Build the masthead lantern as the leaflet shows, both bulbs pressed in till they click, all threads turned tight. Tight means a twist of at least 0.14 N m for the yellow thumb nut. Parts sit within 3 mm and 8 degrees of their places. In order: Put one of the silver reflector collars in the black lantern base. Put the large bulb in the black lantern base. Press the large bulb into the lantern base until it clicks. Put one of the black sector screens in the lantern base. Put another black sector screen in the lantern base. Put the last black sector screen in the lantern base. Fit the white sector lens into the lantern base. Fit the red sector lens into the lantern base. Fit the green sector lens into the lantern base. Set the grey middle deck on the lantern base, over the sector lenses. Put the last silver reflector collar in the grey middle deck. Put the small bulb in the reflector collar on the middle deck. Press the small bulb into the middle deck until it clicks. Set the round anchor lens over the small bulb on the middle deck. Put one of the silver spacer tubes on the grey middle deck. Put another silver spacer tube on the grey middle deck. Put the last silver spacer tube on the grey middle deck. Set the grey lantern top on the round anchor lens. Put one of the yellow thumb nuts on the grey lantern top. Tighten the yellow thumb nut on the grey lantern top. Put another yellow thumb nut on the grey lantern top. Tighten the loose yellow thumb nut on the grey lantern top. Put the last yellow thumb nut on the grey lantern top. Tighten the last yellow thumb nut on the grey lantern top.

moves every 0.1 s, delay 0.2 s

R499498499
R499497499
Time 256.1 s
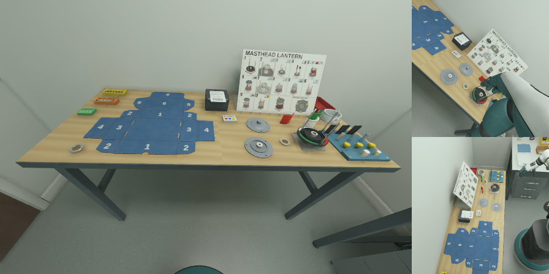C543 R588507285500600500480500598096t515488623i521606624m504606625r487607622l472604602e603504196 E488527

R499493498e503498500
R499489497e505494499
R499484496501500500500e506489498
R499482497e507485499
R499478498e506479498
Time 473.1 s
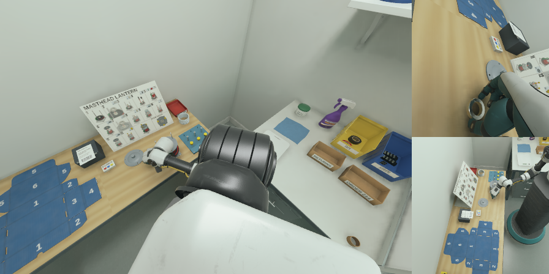C554 R421685335500599512400500499024t515520624i515574626m506544574r490540566l479539560e513631291 E431554

Rt500504499i501494499m500500499r500500499l500500499
Rt500509498i501490497m500500497r500500497l500500497
Rt501514497i502487497l501500497
Rm500500497r500500497l501501497
R499494499m500500497r500500497l501501497
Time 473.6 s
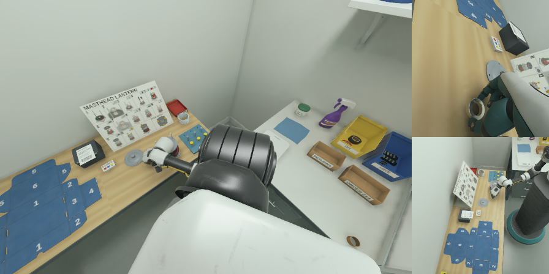C554 R421685335500599512400500499021t515521624i515571625m506544573r490540565l479539559e513631291 E431554

R499485499i501487497m500500497r500500497
R499469499m500500497r500500497l500500498
R499454499
R499443500m500500497r500501497l500500498
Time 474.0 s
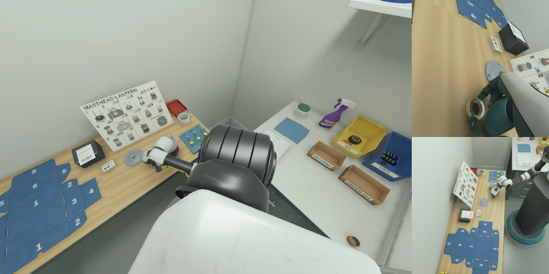C554 R421683334500599512400500499020t515522624i515571625m506544569r490540561l479540555e514631291 E431554

R500437500
R504436503500502500500m500500497r500501498l500501498
R510436509500506500500
R518447517500511500500m500501498r499501499l500501499
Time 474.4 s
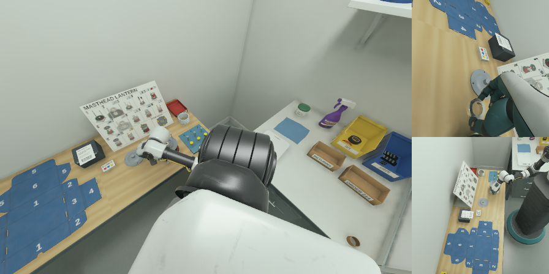C554 R421662335500599512400500499020t515522624i515571625m506544566r490541558l479540553e515629297 E431554

R527464525500516500500
R534482531500519499500
R536496533500520499500r500501499l500501499
R531511528500518500500
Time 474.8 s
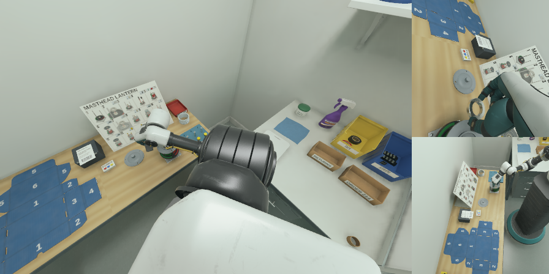C554 R428642341501599512401499512021t515522624i515571625m506545563r490542557l478541551e524620314 E431554

R519524517500512500500
R508533508500506500500
R501533502
R499526500
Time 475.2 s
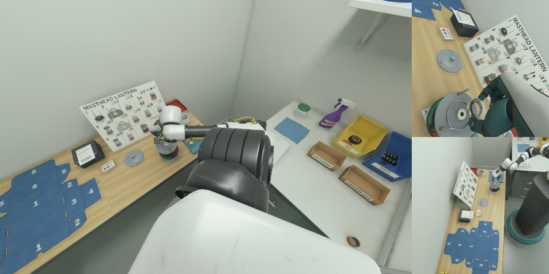C554 R440645352504599512406500535021t515522624i515571625m506545563r490542556l478542551e540604326 E431554

R499513499
hold
hold
hold
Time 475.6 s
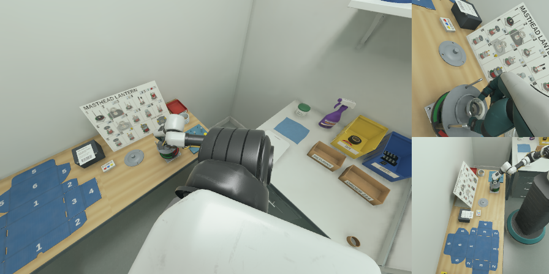C554 R441656353504599511407500536021t515522624i515571625m506545563r490542556l478542550e539612318 E431554

hold
hold
R499499499499500500500
R499501499
R499503499
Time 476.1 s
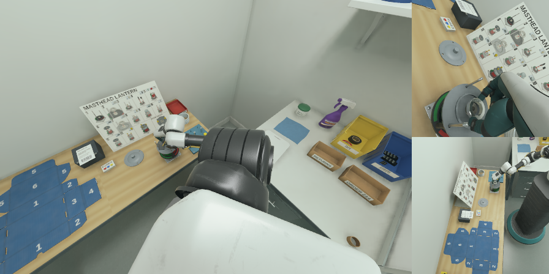C554 R441656353504599512407500536021t515522624i515571625m506545563r490542556l478542550e539612318 E431554

R499505499
R499505499
R499505499
R499505499
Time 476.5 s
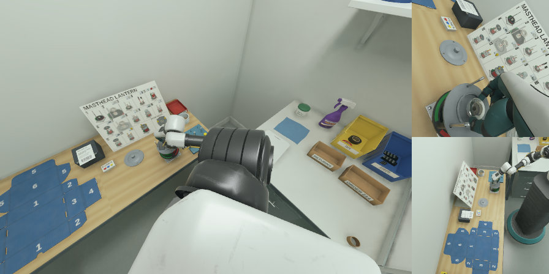C554 R441657353504599511407500536021t515522624i515571625m506545563r490542556l478542550e539613317 E431554

R499505499
R499503499
hold
hold
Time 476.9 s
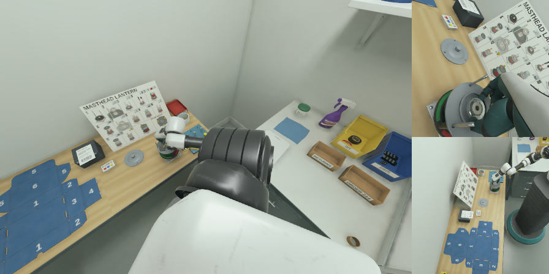C554 R441660353504599511407500536021t515522624i515571625m506545563r490542556l478542550e538614315 E431554

Rt500507499i501493499
Rt500501500i500499500
Rt500498500i500502500
Rt500496500i500504500
Rt500496500
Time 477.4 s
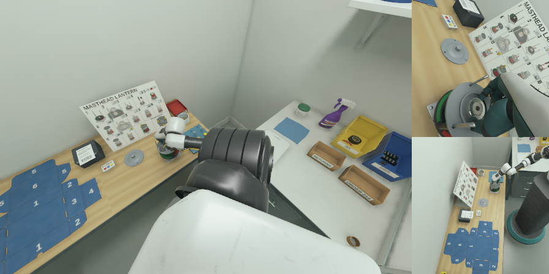C554 R441660353504599511407500536021t515522624i514571625m506545563r490542556l478542550e538615315 E431554

hold
Rt500495500i500504500
hold
Rt500494501i500505501
Rt500493501i500506501
hold
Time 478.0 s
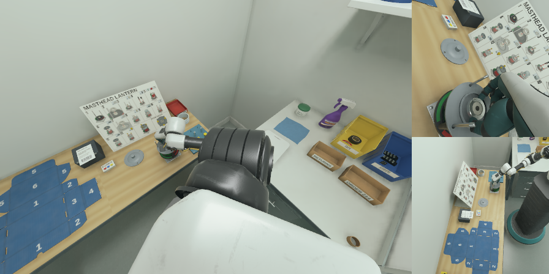C554 R441660353504599511407500536022t515521623i515572625m506545563r490542556l478542550e538615315 E431554

R499500499t500492501i500507501
R500495501500498500500i499507501
R501486504500495500500t500491501i499508501
R503482509501489500500t499492501i499507500
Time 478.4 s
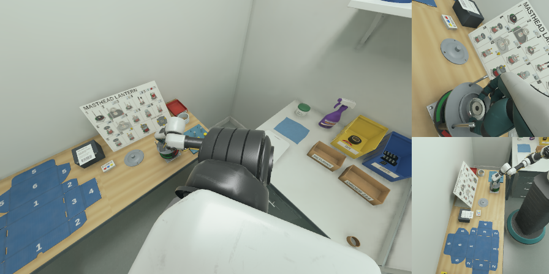C554 R441659353504599511407500536023t515521624i515572625m506545563r490542556l478542550e538615315 E431554

R505484515501481500500t499500500i500500499m500499504r500498502l500499501
R507489519500476500500t500504500i501497500m500500506r500498506l501498505
R507493520500476500500i501497500m500500506l500498504
R506497519500477500500m500500506l501498505
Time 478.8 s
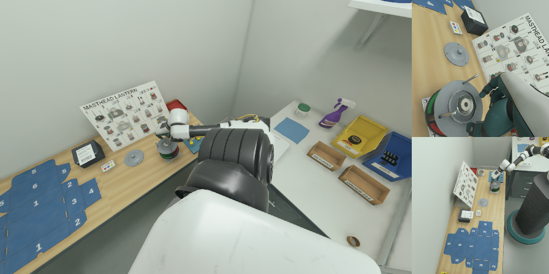C554 R443654358502599512402500518033t515514625i514579625m506544565r490541557l478541551e543600328 E431554

R506499518500478500500m500499505r500500502l501499504
R506499518501479500500r500500502l501500504
R507499517501480500500r500500502l500500502
R508499516501480500500m500500501r500500502l500500501
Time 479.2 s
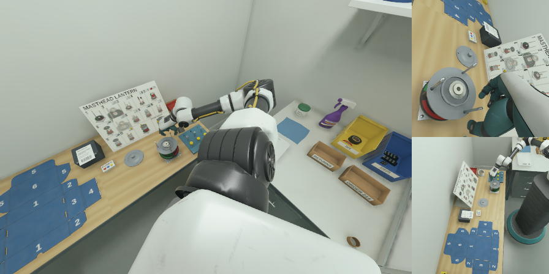C554 R446653365498599513401500486028t515517625i515577625m506544573r490540563l479539558e542574344 E431554

R508498515500479500500r500500502l500500501
R509498516500477500500r500500502
R511499519500472500500
R515500522501467500500
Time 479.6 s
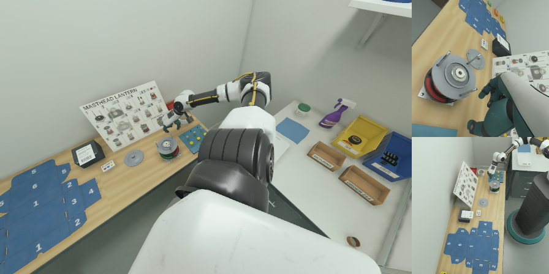C554 R449653373495599513409500459028t515517625i515577625m506543574r490540565l479539559e538570347 E431554

R518500523501463501500
R522501524501460500500
R527501521501458500500
R531501516500458500500
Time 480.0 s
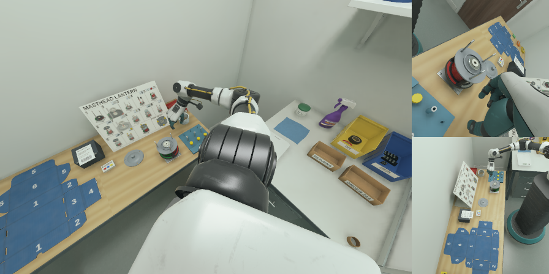C554 R455654382488599510436500423028t515517625i515577625m506543574r490540566l479539560e530584344 E431554

R540501506500459500500
R547501495500462499500
R551502486502470499500
R549502479502479499500
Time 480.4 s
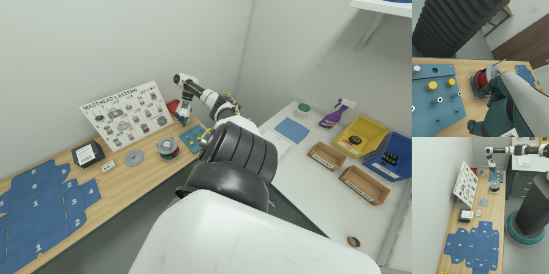C554 R468655387482598501487499401028t515517625i515577625m506543574r490540566l479539560e514591344 E431554

R546505474501485500500
R544512472500486500500
R542521472499487500500
R530527479499490499500
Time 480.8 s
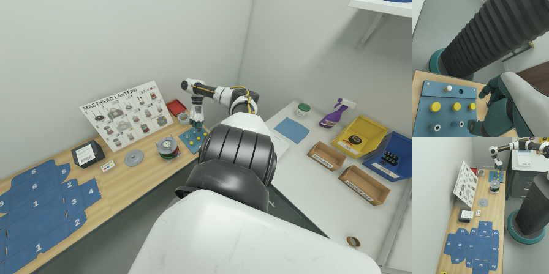C554 R486657379482598498516501401028t515517625i515577625m506543574r490540566l479539560e529584345 E431554

R517527488500495499500
R505517494500498500500
hold
hold
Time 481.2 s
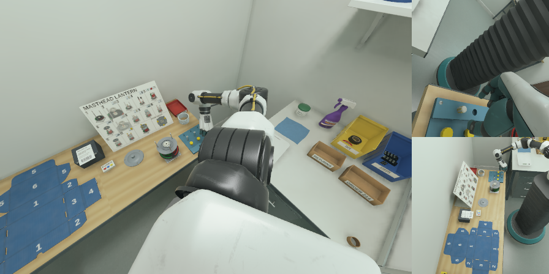C554 R497668372483598495527500404028t515517625i515577625m506543574r490540566l479539560e537581343 E431554

R500498499
hold
R500501499t500505500i500495500
R500506499
R500512499t500505500i500495500
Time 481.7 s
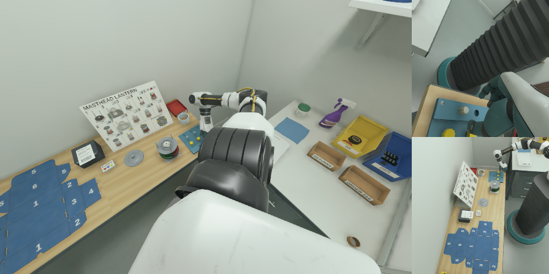C554 R497669372483598495528500404028t515517625i515576625m506543574r490540566l479539560e537582342 E431554

R500517499t500505500i500495500
R499519499t500505500i500495500
R499519498t500504499i500496499
R499514498t500501500i500499500
